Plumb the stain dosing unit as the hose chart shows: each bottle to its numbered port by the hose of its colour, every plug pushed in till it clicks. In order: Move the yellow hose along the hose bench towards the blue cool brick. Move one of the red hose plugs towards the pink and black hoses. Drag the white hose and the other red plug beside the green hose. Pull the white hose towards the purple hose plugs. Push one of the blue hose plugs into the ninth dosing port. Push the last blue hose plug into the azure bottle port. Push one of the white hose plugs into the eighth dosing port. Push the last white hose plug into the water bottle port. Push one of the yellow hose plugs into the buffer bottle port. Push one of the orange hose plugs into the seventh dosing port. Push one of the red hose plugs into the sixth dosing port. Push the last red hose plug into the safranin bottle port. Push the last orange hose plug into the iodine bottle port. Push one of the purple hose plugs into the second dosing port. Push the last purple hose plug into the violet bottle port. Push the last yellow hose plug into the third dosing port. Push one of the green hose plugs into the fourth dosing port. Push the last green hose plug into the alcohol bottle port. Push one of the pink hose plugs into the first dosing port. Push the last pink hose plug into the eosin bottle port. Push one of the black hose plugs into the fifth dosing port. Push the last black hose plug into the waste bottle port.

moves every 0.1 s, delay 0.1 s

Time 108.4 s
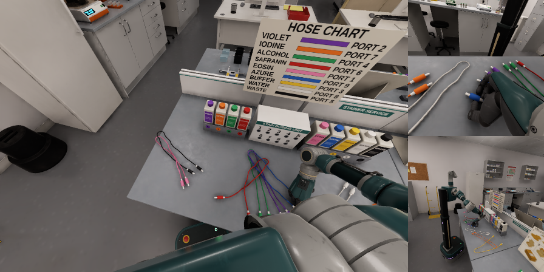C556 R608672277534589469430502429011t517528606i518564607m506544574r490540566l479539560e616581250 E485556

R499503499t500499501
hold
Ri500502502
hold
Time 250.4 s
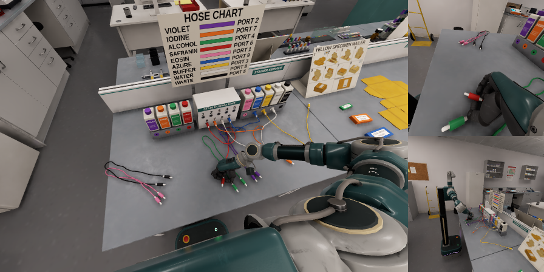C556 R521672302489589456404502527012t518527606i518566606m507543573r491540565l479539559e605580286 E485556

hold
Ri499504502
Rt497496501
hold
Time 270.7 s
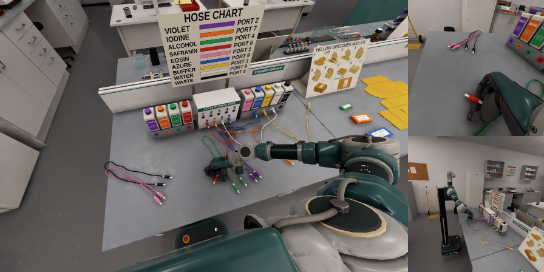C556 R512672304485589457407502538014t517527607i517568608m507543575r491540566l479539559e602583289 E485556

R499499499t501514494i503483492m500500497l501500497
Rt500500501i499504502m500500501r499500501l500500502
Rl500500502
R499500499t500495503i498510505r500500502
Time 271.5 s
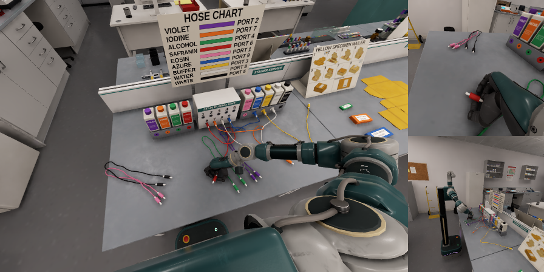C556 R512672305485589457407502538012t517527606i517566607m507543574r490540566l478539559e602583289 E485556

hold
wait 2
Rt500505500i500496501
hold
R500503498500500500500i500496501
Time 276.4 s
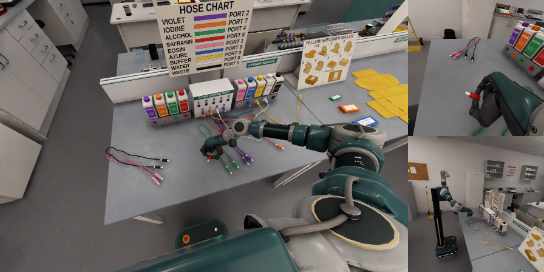C556 R506659326484589457407502538002t518535606i518558607m507545563r490543556l478542551e596581297 E485556

R500500500
R500500499 B500502500
R502499500 B500503500
R504499500 B500505500
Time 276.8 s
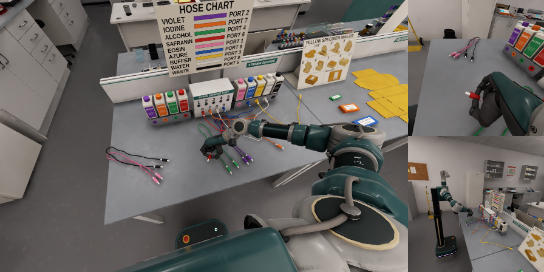C556 R506659326484589457407502538002t518535606i518558607m507545563r490543556l478542551e596582297 E485556

R506499500 B500507500
R508500501 B500509500
R509500502 B500510500
R510499502 B500511500
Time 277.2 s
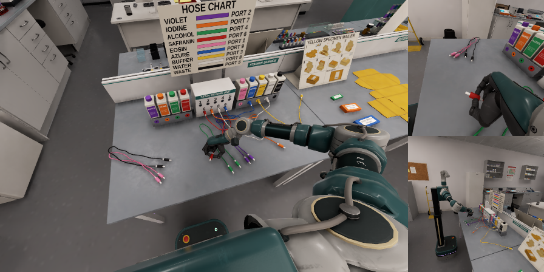C556 R509659327484589457407502538002t518535606i518558607m507545563r490543556l478542551e597581296 E485556

R512499502 B500512500
R513500503e504495498 B500514500
R513500503 B500515500
R514499503 B499516500
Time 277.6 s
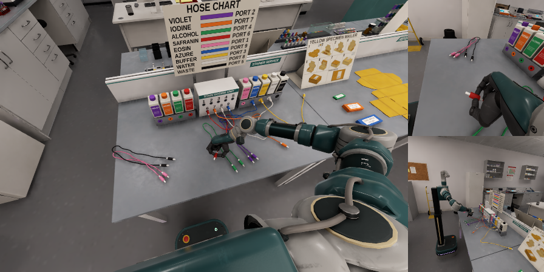C556 R514659328484589457407502538002t518535606i518558607m507545563r490543556l478542551e599580295 E485556

R515499503 B499516500
R516500503 B500516499
R516500503 B500517499
R516500504 B500518500
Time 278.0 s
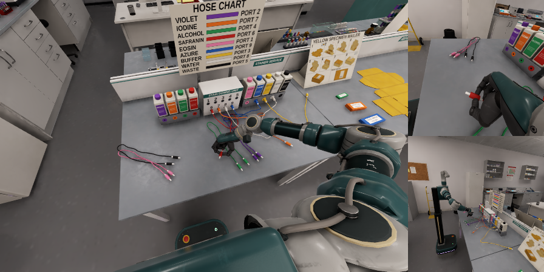C556 R520659330484589457407502538002t518535606i518558607m507545563r490543556l478542551e601578293 E485556

R517499504t500506497 B500518500
R516499503 B500518500
R517500504500500499500 B500517500
R516500504 B500517500
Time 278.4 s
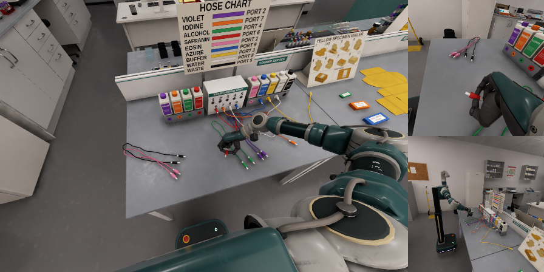C556 R527659332484589457407502538002t517535606i518558607m507545563r490543556l478542551e604577291 E485556

R516499503 B500517500
R515500503 B500517500
R514499503 B500516500
R513499503 B500514500
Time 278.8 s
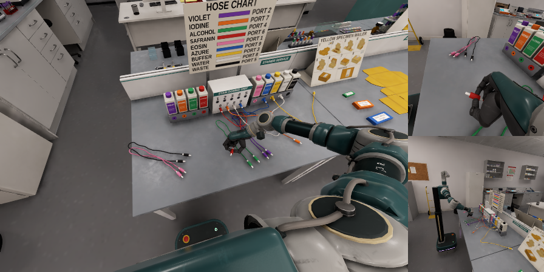C556 R534659334484589457408502538002t517535606i518558607m507545563r490543556l478542551e605577290 E485556

R513499503 B500513500
R511500502 B500512500
R510500501 B500511500
R508500501 B500510500
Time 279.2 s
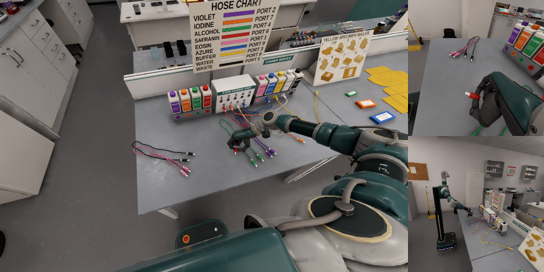C556 R539659335484589457408502538002t517535606i518558607m507545563r490543556l478542551e605576289 E485556

R507499501 B500508500
R506499501 B500507499
R504499500 B500505500
R503500500 B500504500
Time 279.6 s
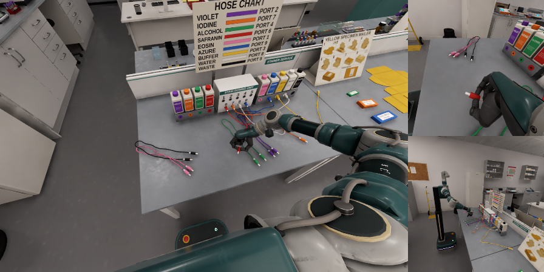C556 R542659336485589457407502538002t517535606i518558607m507545563r490543556l478542551e605576288 E485556

hold
hold
hold
hold
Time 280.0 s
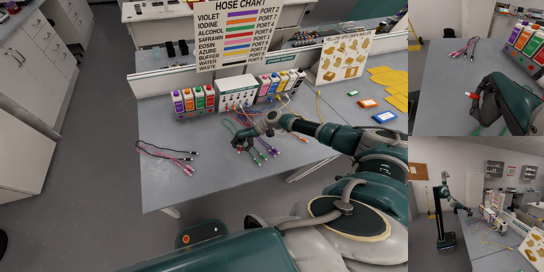C556 R543659336485589457407502538002t517535606i518558607m507545563r490543556l478542551e605576288 E485556

hold
R499498499e501502500
Re502504499
Re503506498
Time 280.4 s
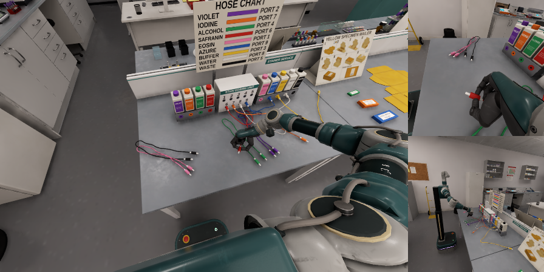C556 R543658336485589457407502538002t517535606i518558607m507545563r490543556l478542551e605575288 E485556

Re504507497
Re505509497
Re505511497
Re505512496
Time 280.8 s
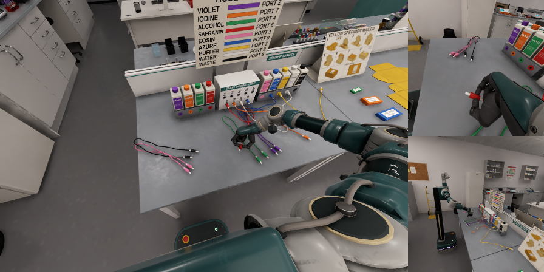C556 R543652336485589457407502538002t517535606i518558607m507545563r490543556l478542551e607571287 E485556

Re505512496
Re504513496
Re504512497
Re504512497
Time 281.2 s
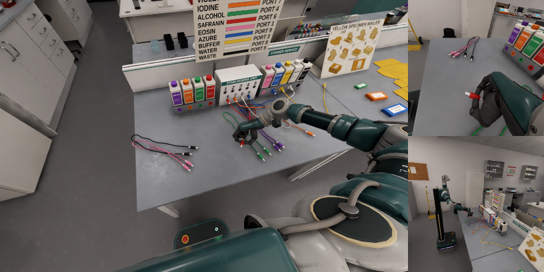C556 R543644336485589457407502538002t517535606i518558607m507545563r490543556l478542551e609568285 E485556

Re503512497
Re502511497
R499500499e502509498
R499501499e501506500
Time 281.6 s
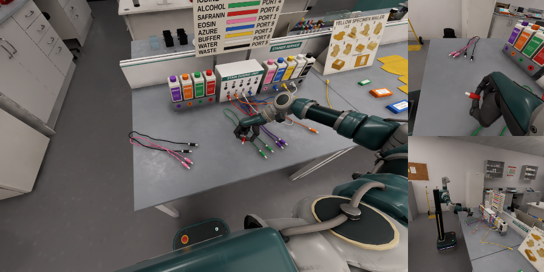C556 R543637336485589457407502538002t517535606i518558607m507545563r490543556l478542551e610565284 E485556

Re501504499
hold
hold
hold
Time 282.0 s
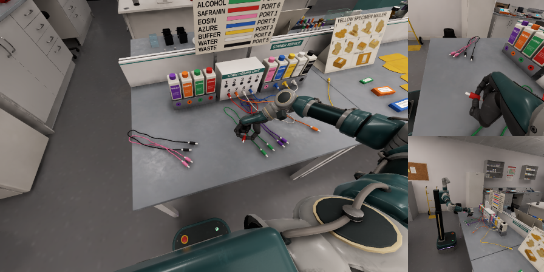C556 R543634336485589457407502538002t517535606i518558607m507545563r490543556l478542551e611565284 E485556

R495492507500510500500
R490485515500521500500
R487484519500528501500
R487488518500530501500t500507496
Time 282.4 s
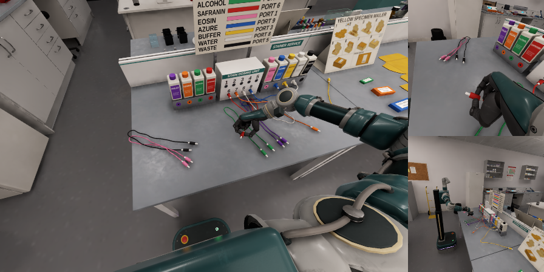C556 R540631341477589460416502554002t517535606i518558607m507545563r490543556l478542551e612563282 E485556

R488492516500530501500
R489495514501530500500t501509495i502491495
R490498512501529500500t501510495i502489494
R490498511500528500500t501509496i502491495
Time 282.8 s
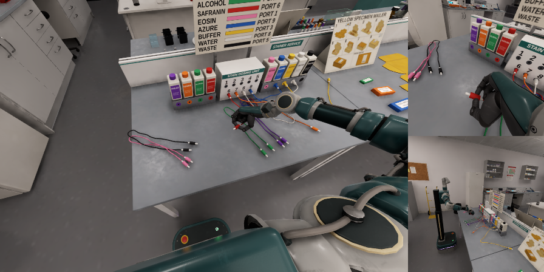C556 R535628348463589474445502584001t517535605i519558607m507545563r490543556l478542551e614560279 E485556

R491498510500526501500t501511495i502489494
R490499509500525501500t501509496i502491495m500501499
R490500509500525500500t501507497i502493496
R489500510500527500500t501506497
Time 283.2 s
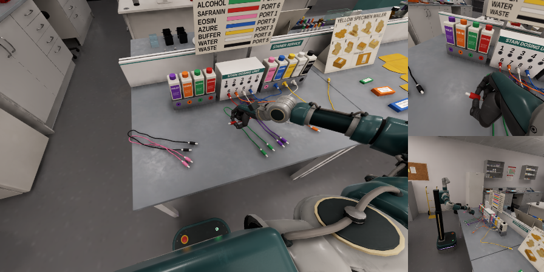C556 R532628353455589488479502598002t516535606i519558607m507545563r490543556l478542551e614560279 E485556

R490500511501529500500t501507497
R489499512501530500500t501509495i501491495
R489498513501531500500t502511494i501490494
R489498514501531501500t502512493i501488493
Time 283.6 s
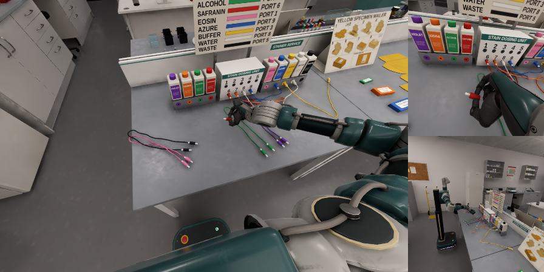C556 R528628359454589507518501598002t516535606i519558607m507546562r490543556l478542551e611565283 E485556

R489499513501531500500t502514493i502487492
R489501513500531500500t502515492i503485491
R488501514500531500500
R487502517500531500500
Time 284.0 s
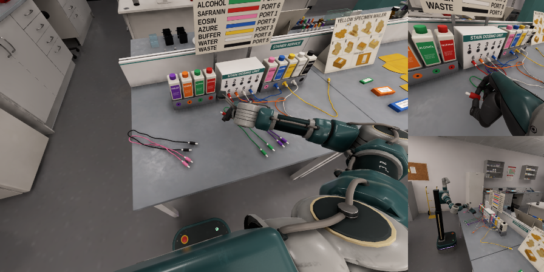C556 R524628365460588527558501582001t517535605i518558607m507546562r490543556l478542551e603576292 E485556

R486504520500531499500
R484508525500531499500
R482512530500529499500
R481517535500526499500
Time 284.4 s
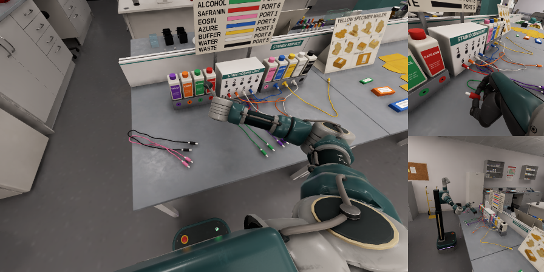C556 R519630375475588541586501550001t517535605i518557607m507546562r490543556l478542551e585588304 E485556

R482520537500521499500e444512522
R487521532500513499500e458506515
R492518523e474503508
R497512510
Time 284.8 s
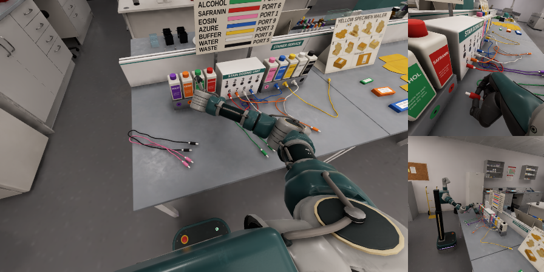C556 R514638389487588546596500527001t517535605i518557607m507546562r490543556l478542551e564594312 E485556

hold
R500500499t502513493i503487492
Rt502508496i502491495
Rt501506497i501494496
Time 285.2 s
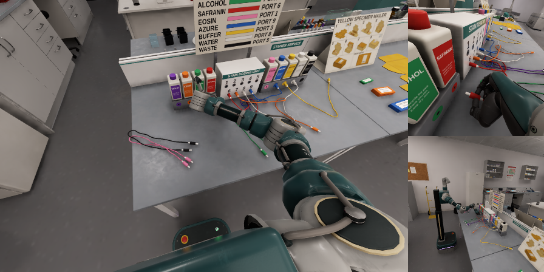C556 R514641391487588546596500527001t517535605i518557607m507546562r490543556l478542551e561594313 E485556

hold
hold
hold
hold
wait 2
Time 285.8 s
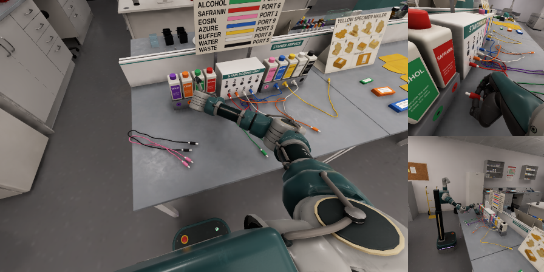C556 R513641391487588546596500528002t517535605i518558607m507546562r490543556l478542551e561594313 E485556

hold
R498498505501502500500
R497498510501503500500
R496497512501503500500
R496498511501503500500
R497498509
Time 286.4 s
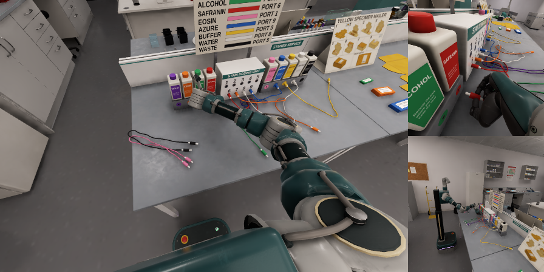C556 R513640395488588547597500525002t517535605i518558607m507546562r490543556l478542551e558594314 E485556

R497499507
R498499506
R498499505
R498499504
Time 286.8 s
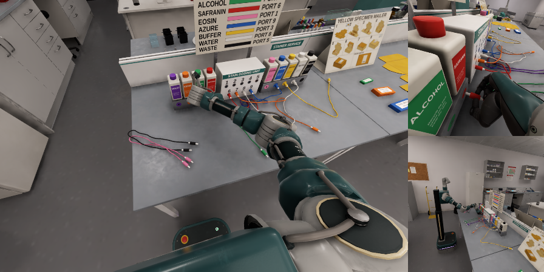C556 R512640398489587547597500523002t517535605i518558607m507546562r490543556l478542551e554593315 E485556

R498498504
R498498503
Rt502507497i502491496
Rt503509496i502490495
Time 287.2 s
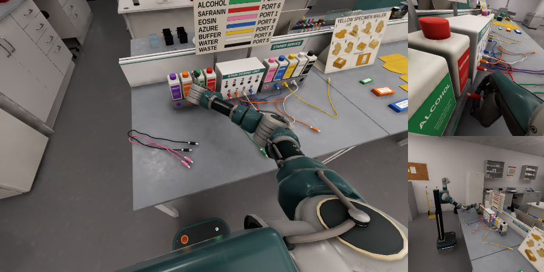C556 R512640400489587547597500523002t516535605i518558607m507546562r490543556l478542551e553593316 E485556

Rt503511495i502488494
Rt503512494i502487493
Rt503514492i503486491
Rt504515492i503485490
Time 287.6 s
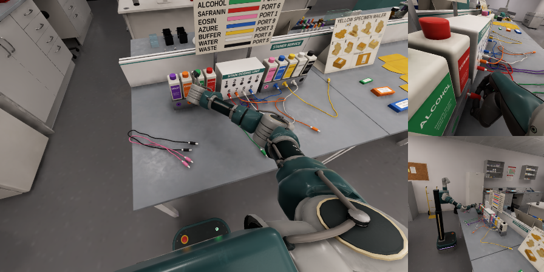C556 R512640400489587547597500523002t516535605i519558607m507546562r490543556l478542551e553593316 E485556

hold
hold
hold
R499496500500501500500t504518490i503483489m500499501
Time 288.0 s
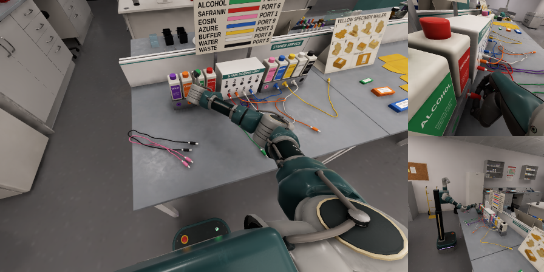C556 R512640400489587547597500523001t516535605i519558607m507546562r490543556l478542551e553593316 E485556

R498494501500502500500t506524484i505477483
R497494502500503500500t506525483i505477482
R497495503500503500500t506526482i506475481
R496496504500505500500
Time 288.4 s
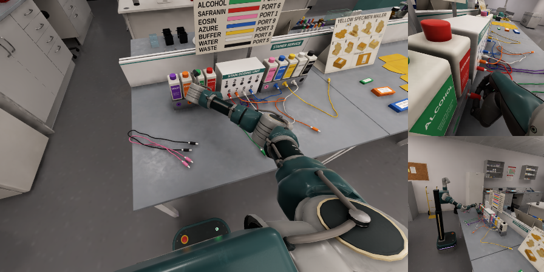C556 R511639400490588547598500521001t516535605i518558608m507545563r490543556l478542551e551593316 E485556

R496496506501506500500
R495496508501506500500
R495496509501505500500
R495496509501504500500
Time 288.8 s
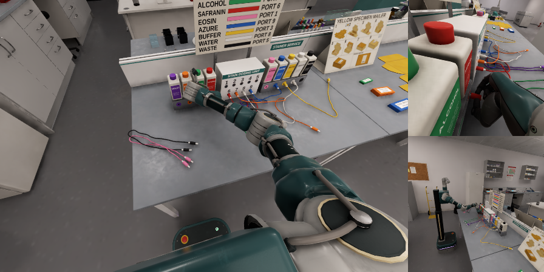C556 R510639402494588547599500513000t514536605i518558608m507545563r490543556l478542551e547592318 E485556

R495497508t508526481i507473479
R496497506501501500500
R497497507
R498497507
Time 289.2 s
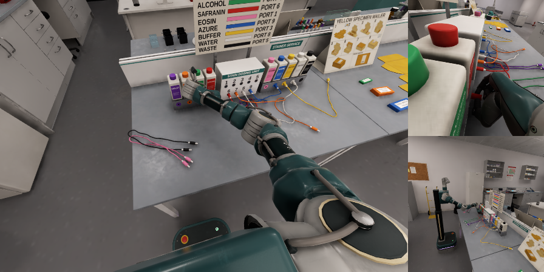C556 R510639403496588548600499509000t513537605i518559608m507545563r490543556l478542551e543592319 E485556

R499497507
R500497506
R500496505
R500497503503499501500
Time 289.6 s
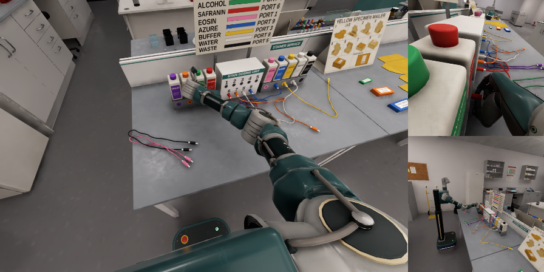C556 R510639404496588548600499509000t512537605i518559608m507545563r490543556l478542551e543592319 E485556

R500497501506499502500e510500499
R500497501
hold
R499497501501500500500
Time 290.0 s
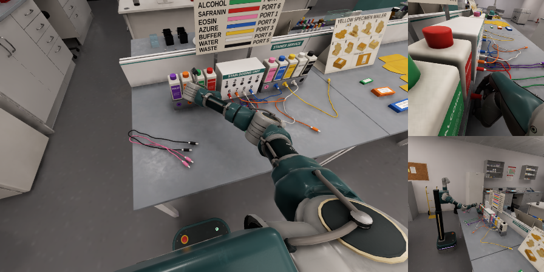C556 R511639403494585552599501510000t513537605i518558609m507545563r490543556l478542551e547592318 E485556

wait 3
R500498501t507519488i505480486m500500502r500499502l500499501
R500498500t505505498i501495495m500499507r500498507l501498505
Rt504493502i499506499m500499508r500498506l501498506
Rt504491502i499508499l501498507
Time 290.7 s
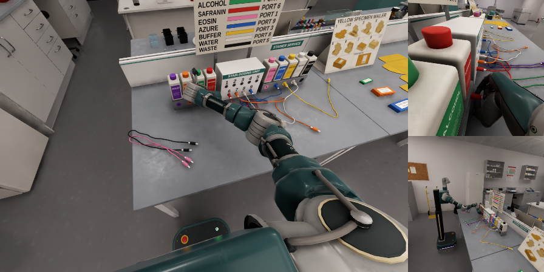C556 R511639402494585552599501511000t513536606i518558608m507544566r490541558l478541552e547592318 E485556

R499497499t504490502i499508500m499501504r500500503
R500491494t501495500m499500503r500500504
R502483488t500499499i500501500r500500504
R507482474t499501499i500499500
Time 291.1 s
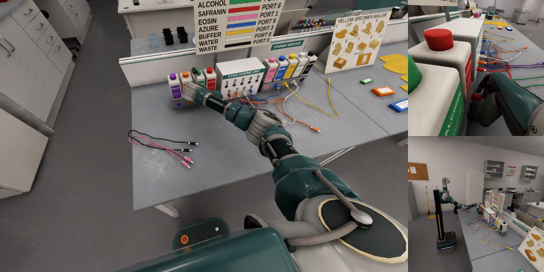C556 R511637402494585552599501510014t518526607i517567607m506544573r490540564l479539559e548592317 E485556

R511486459
R515490448e538507486
R515491444e537505485
R513493449e531504486
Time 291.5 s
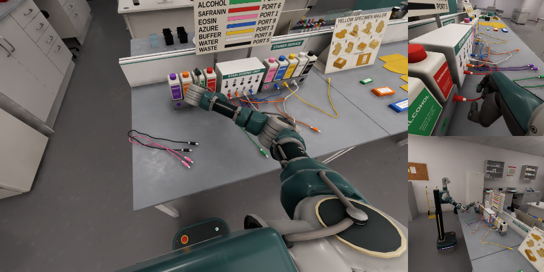C556 R515631388494585553599501511013t517527606i517567607m506543574r490540566l479539559e560594314 E485556

R510496458
R506498475
hold
hold
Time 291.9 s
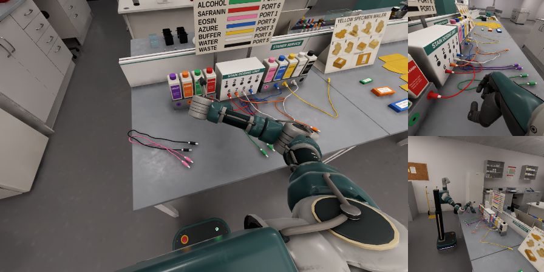C556 R519629372494585553599501511013t517527606i517567607m506543574r490540566l479539559e569595309 E485556

hold
R499499499
R499495499e501495500
R499488499e501488500
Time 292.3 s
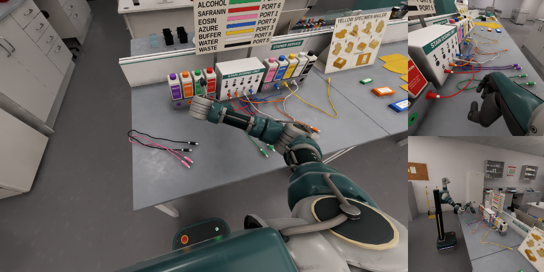C556 R519629371494585553599500510013t517527606i517567607m506543574r490540566l479539559e569595309 E485556

R499479499e501481500
R500473498e501477500
R500472498e501475501
R500475499e501477500
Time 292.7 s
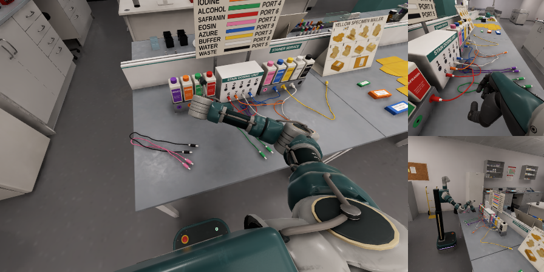C556 R519628371494585553599500510013t517527606i517567607m506543574r490540566l479539559e569595309 E485556

R499477499e500478500
R499478499e500478500
R499478499e500478500
R499478499e500478500
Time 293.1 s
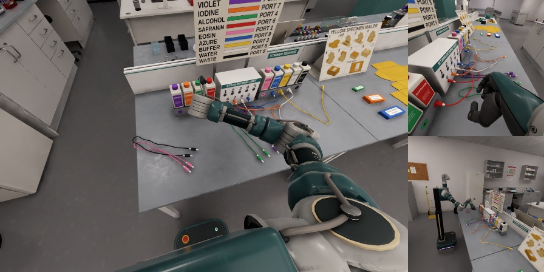C556 R519627371494585553599500510013t517527606i517567607m506543574r490540566l479539559e569595309 E485556

R499480499e500479499
R499486499e501481498
R500493498
hold
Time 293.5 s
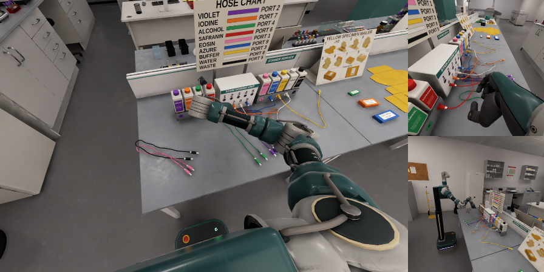C556 R519629372494585553599500510013t517527606i517567607m506543574r490540566l479539559e569595309 E485556

hold
hold
hold
R499499499 B500499501
B500495509
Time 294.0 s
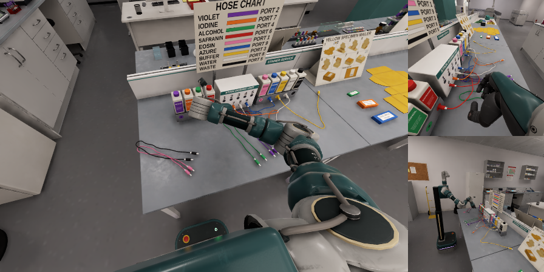C556 R519629371494585553599500510013t517527606i517567607m506543574r490540566l479539559e569595309 E485556

B501486522
B501476538
B502466552
B503459563
